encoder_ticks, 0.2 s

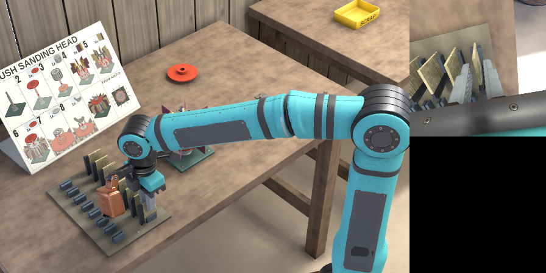R joints -40 -5 115 0 71 -55, 462 336 870, -1 0 -100, -100 -9 1, 18. Camera -521 830 2025, 62 -43 -65, -59 -81 -3
1594,1987,3355,2047,2852,1422,18

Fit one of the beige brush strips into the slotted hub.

1593,1990,3362,2047,2842,1419,18
